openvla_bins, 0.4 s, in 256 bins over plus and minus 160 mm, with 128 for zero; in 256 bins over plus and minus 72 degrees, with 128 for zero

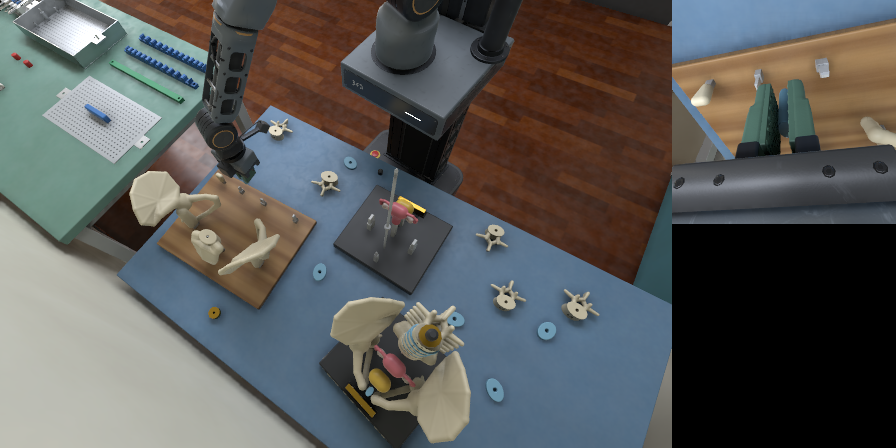R -238 -134 901, 9 38 92, 85 46 -27, 11. Base. Camera 868, -7 -40 -91

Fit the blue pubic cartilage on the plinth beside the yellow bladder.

219 139 103 137 134 131 0 128 128 128
